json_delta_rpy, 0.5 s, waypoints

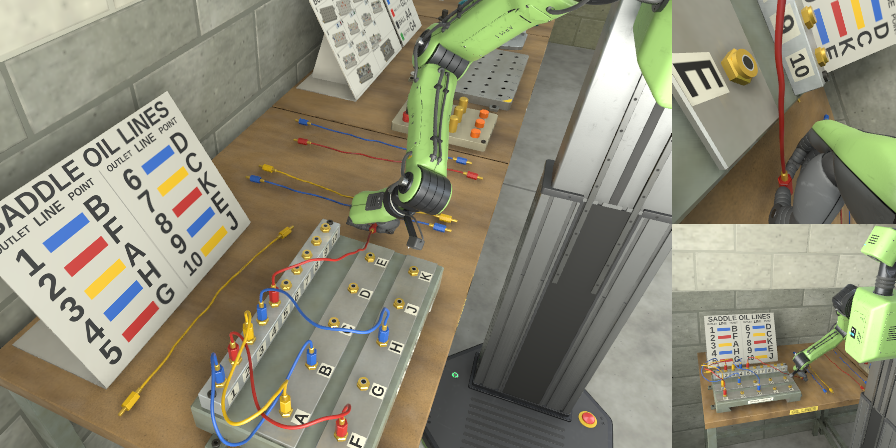R 92 -426 14, -52 1 -86, 9 -99 -7, 3, tips 18 33 106, 18 58 108, 7 44 71, -10 40 63. Base. Camera 860 -228 706, -71 -26 -65, -36 93 3

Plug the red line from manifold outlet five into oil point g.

{"arm": {"position": {"x": 52.2, "y": 67.5, "z": 69.9}, "rotation": {"roll": 3.6, "pitch": -11.0, "yaw": 2.2}, "grip": 0.00, "thumb": {"thumb_x": 1.7, "thumb_y": 19.7, "thumb_z": -10.9}, "index": {"index_x": 4.0, "index_y": -19.1, "index_z": -13.0}, "middle": {"middle_x": 0.0, "middle_y": 0.1, "middle_z": -4.9}, "ring": {"ring_x": 0.0, "ring_y": 1.0, "ring_z": -4.9}}}
